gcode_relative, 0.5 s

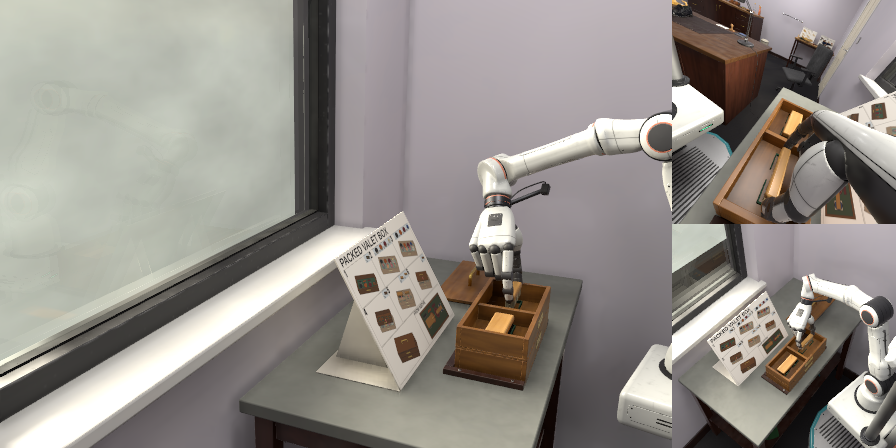R 473 72 122, -24 -6 -97, -21 98 -1, 65, tips 21 8 177, 21 123 178, 9 64 89, -14 60 80, -31 60 72. Base. Camera -90 1534 703, 58 -77 -27, -80 -60 1

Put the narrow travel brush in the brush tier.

G91 G1 X-0.3 Y-0.9 Z-3.6 A7.0 B1.9 C0.7 S49.7
